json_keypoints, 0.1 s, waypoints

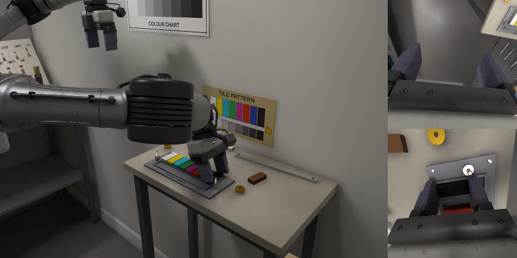R 460 -469 31, 0 -35 -94, -100 1 0, 50. L 449 -12 331, 0 0 -100, 0 -100 0, 94. Base. Camera -92 -922 464, 67 63 -39, 68 -73 -3
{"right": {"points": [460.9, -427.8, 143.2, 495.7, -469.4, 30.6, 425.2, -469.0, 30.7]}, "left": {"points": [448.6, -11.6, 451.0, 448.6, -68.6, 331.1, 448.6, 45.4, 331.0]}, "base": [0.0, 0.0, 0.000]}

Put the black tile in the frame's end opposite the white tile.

{"right": {"points": [460.5, -427.8, 142.8, 500.1, -469.4, 30.2, 420.6, -469.0, 30.1]}, "left": {"points": [448.6, -11.5, 451.1, 448.6, -68.5, 331.1, 448.6, 45.5, 331.1]}, "base": [0.6, 0.0, 0.000]}
